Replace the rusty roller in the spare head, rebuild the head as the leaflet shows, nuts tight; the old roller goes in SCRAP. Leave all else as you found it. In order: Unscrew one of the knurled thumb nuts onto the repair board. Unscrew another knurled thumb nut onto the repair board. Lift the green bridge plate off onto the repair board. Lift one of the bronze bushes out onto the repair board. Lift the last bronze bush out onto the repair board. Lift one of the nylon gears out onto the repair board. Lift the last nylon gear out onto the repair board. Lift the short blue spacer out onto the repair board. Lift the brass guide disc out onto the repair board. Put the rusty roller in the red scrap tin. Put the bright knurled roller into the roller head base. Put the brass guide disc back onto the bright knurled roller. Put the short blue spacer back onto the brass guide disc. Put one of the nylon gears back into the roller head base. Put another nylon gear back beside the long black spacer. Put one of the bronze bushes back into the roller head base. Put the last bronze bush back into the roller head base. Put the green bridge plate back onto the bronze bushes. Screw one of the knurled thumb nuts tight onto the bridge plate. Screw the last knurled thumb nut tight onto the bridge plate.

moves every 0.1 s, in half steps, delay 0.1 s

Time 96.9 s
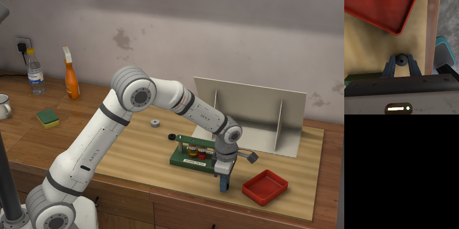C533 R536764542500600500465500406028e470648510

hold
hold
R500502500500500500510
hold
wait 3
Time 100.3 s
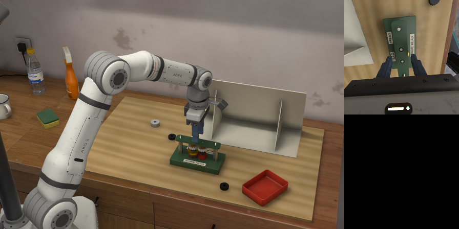C533 R516738578500600500465500406043e453641520

R500522500
R500514500
hold
hold
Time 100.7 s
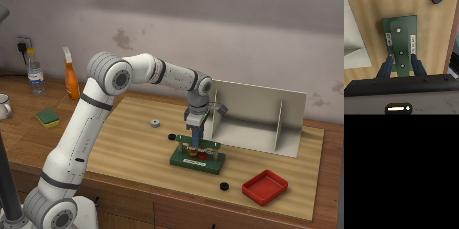C533 R516743578500600500465500406043e455642522

R500500500500500500485
hold
hold
hold
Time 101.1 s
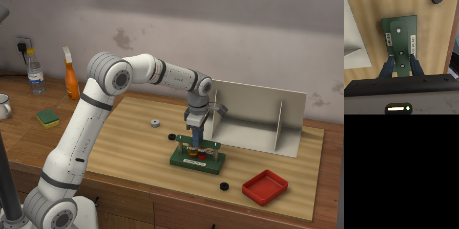C533 R516743578500600500465500406032e455642522

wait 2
R500486500500500500494
R500472500
R500460500
R496456501
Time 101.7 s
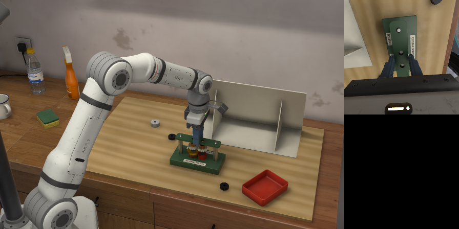C533 R516740578500600500465500406032e454642521

R479464506
R458472515
R430484525
R409494531
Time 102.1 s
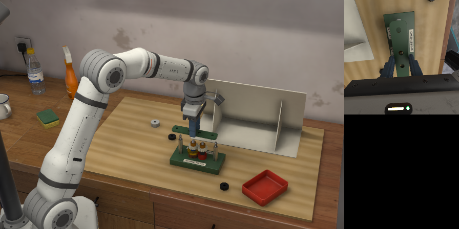C533 R512733580500600500465500406032e450639519

R399498536
R397498536
R399498536
R399502536
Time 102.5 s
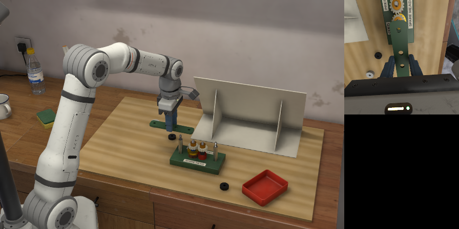C533 R490733587501600500465500406032e439635520

R402518535
R411536532
R437560523
R460578515
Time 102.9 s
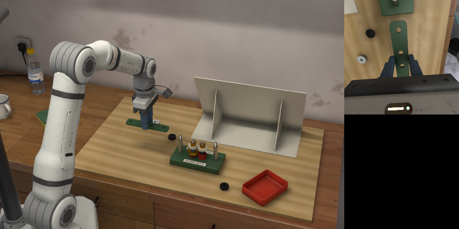C533 R468738596501600500465500406032e431635524

R483590507
R496588501
R501572498
R501552498
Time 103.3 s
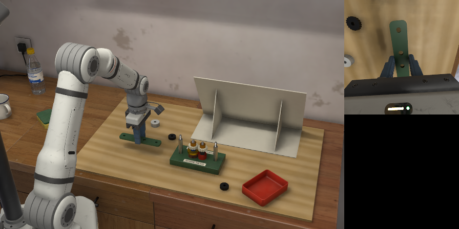C533 R464756597500600500465500406032e433639531

R500532500
R500520500
hold
R501500498
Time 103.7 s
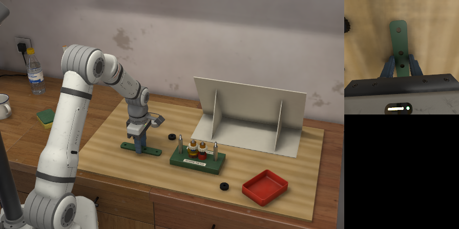C533 R464764597500600500465500406032e435642535

hold
hold
R500500500500502500510
R500500500500502500509
hold
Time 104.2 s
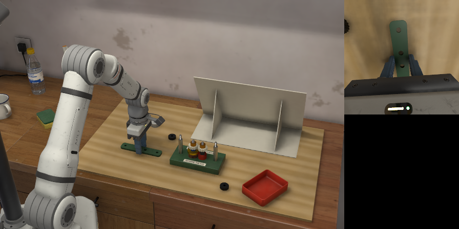C533 R464765597500600500464500407032e436642535

hold
hold
hold
R500484500
R500464500
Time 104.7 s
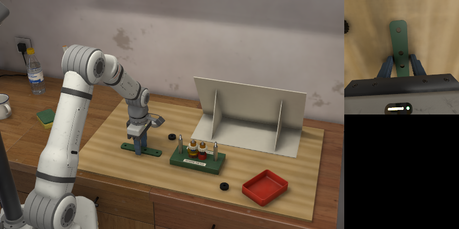C533 R464765597500600500464500407041e436642535

R500436500
R502414499
R517402493
R536404486
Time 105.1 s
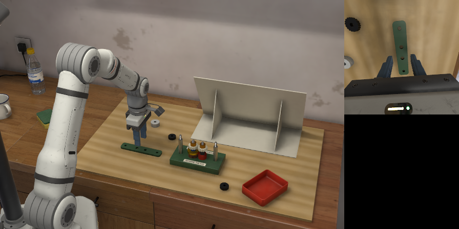C533 R464752597500600500464500407041e433638529

R561424477
R584448471500498500491
R596474466
R598490465
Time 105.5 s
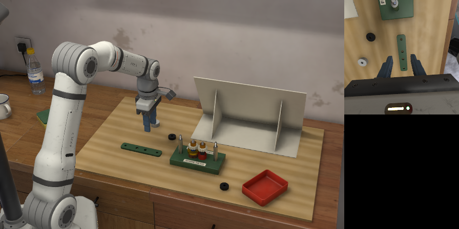C533 R477735592500600500464500407038e434634521

R599498463
R601500462
R603500462
R601502464
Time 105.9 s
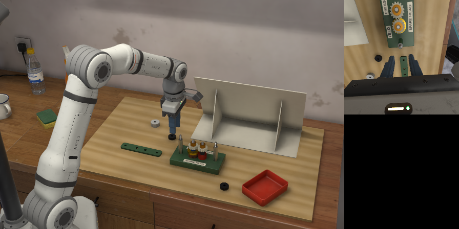C533 R499734584500600500465500406032e444636520

R587502468
R568504475
R539510487
R514512496
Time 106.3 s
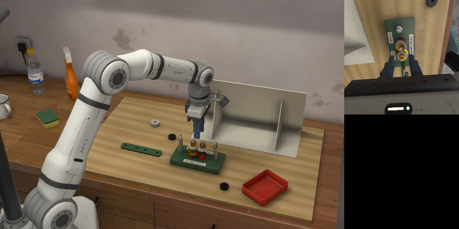C533 R518734577500600500465500406032e454641519

R500508500
R498502499
hold
hold
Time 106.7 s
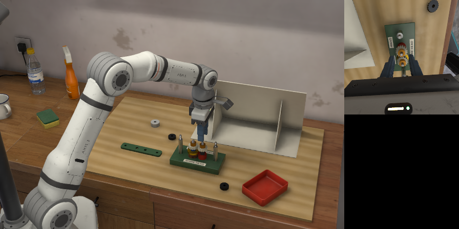C533 R520736576500600500465500406032e455642520

R500510500
R500522500
R500536500
R498542499
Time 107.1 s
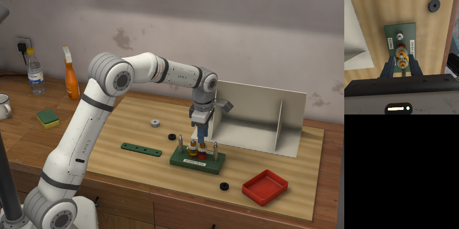C533 R520740576500600500465500406032e456642520

R498534499
R500520500
R500508500
hold
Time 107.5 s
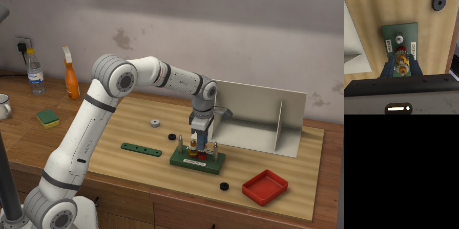C533 R520746576500600500465500406032e457644522

R500500500500500500484
hold
hold
hold
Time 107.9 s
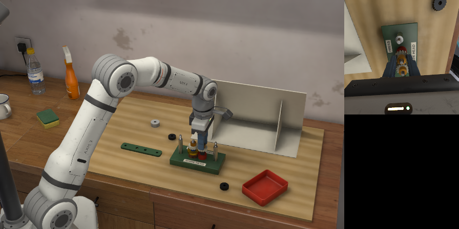C533 R520746576500600500465500406021e458644522

hold
hold
R500498500500500500495
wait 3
R498486499
R498472499
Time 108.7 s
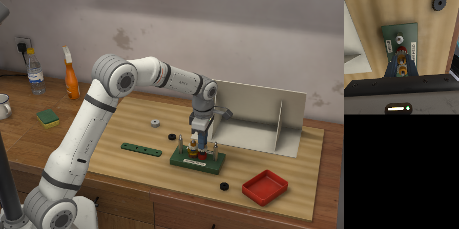C533 R520746576500600500465500406020e458644522

R500460500
R502456499
R517462493
R536472486
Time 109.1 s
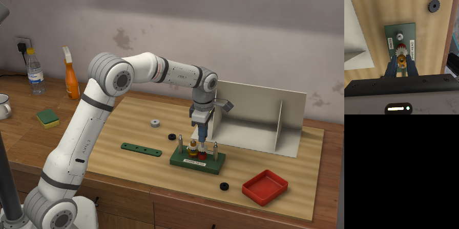C533 R520737576500600500465500406020e456642520

R567486478
R591498469
R601510464
R596522464
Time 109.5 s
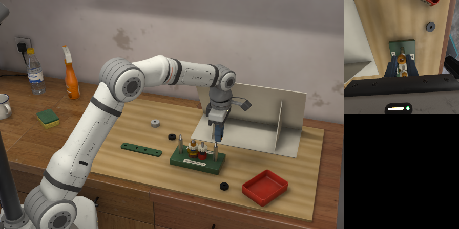C533 R536735570500600500465500406020e462646519

R577548473
R553572483
R528588492
R507590496
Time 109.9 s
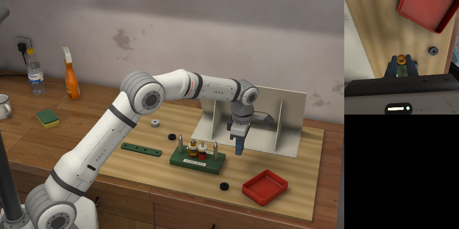C533 R551747565500600500465500406020e475656520

R498576499
R498556499
R500538500
R500522500
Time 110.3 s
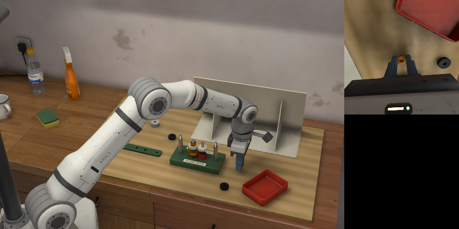C533 R551762565500600500465500406020e479662522

R500510500
hold
hold
R498498499500502500510
hold
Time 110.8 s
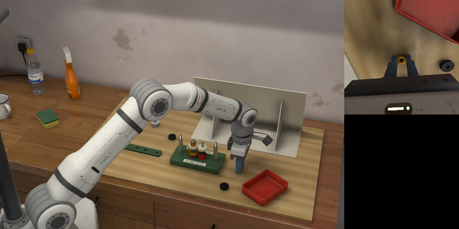C533 R551765565500600500465500406020e480663523

R500500500500500500500
R500500500
hold
hold
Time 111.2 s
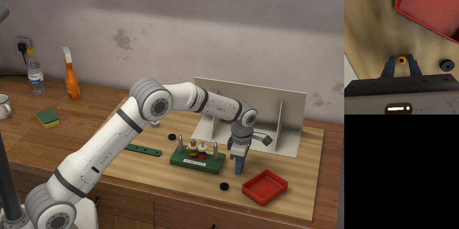C533 R551765565500600500464500407030e480663523

R500486500
R500468500
R498442499
R496420501
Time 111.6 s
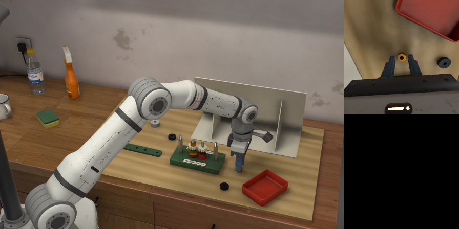C533 R551760565500600500464500407030e479662522

R486406506
R472406510
R449422518
R427442526500500500503
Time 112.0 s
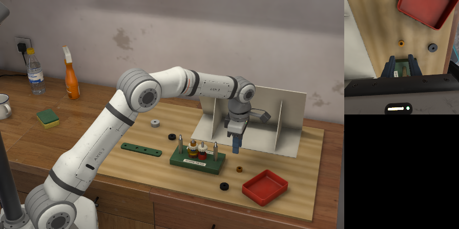C533 R547740566500600500464500407030e473654520

R413466532
R407484532
R407496532
R407500532
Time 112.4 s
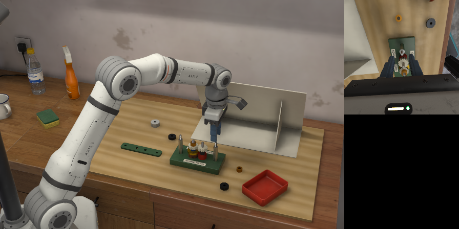C533 R528734573501600500464500407033e460644519

R420502530
R439504523
R467510511
R489512503
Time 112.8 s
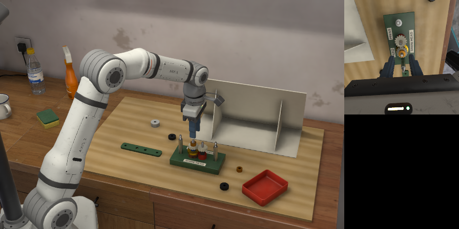C533 R512735579501600500464500407033e450639520

hold
hold
R500500500
hold
hold
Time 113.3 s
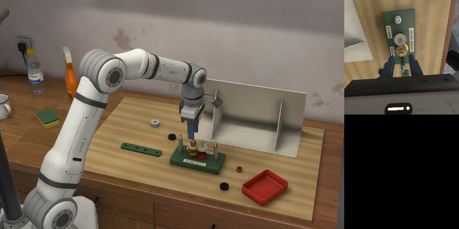C533 R512736579500600500464500407033e451639520

hold
R500510500
R500522500
R500536500
R500542500
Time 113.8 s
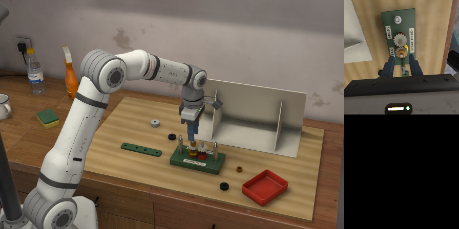C533 R512739579500600500464500407033e451640521

R500534500
R500520500
R500508500
hold
